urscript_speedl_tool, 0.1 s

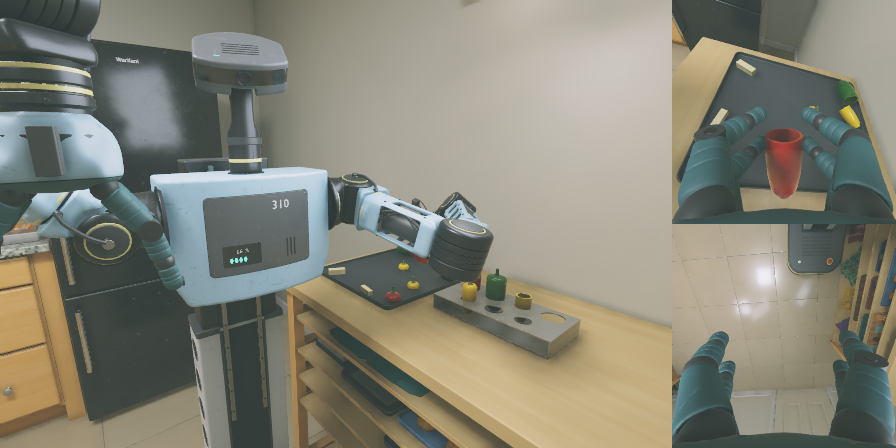R -209 111 264, 0 100 0, 84 0 54, 112, tips 19 -66 131, 19 66 131, -19 66 131, -19 -66 131. L 223 302 1034, -39 58 71, 75 -25 61, 34, tips 19 26 131, 19 -25 131, -19 -27 131, -19 27 131. Base. Camera 1330, 0 23 97, 100 1 0

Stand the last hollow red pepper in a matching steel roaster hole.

speedl(in_tool([0.000, 0.000, 0.000, 0.00, 0.00, 0.00]), a=5) # right
rq_move(0) # right
set_thumb([0.000, 0.000, 0.000]) # right
set_index([0.000, 0.000, 0.000]) # right
set_middle([0.000, 0.000, 0.000]) # right
set_ring([0.000, 0.000, 0.000]) # right
speedl(in_tool([-0.061, 0.038, -0.218, -0.20, 0.42, 0.33]), a=5) # left
rq_move(176) # left
set_thumb([0.000, 0.000, 0.000]) # left
set_index([0.000, 0.000, 0.000]) # left
set_middle([0.000, 0.000, 0.000]) # left
set_ring([0.000, 0.000, 0.000]) # left
set_base([0.000, 0.000, 0.00])
